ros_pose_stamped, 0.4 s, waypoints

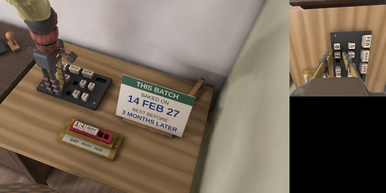R 580 -7 48, -1 0 -100, 93 -37 -1, 36. Camera -30 -222 785, 60 -10 -79, -5 -100 8
pose: {position: {x: 0.5800, y: -0.0068, z: 0.0480}, orientation: {x: -0.828, y: -0.561, z: 0.006, w: 0.004}}
gripper: {position: 0.0364}

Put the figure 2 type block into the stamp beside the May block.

pose: {position: {x: 0.5798, y: -0.0067, z: 0.0479}, orientation: {x: -0.828, y: -0.561, z: 0.006, w: 0.006}}
gripper: {position: 0.0004}
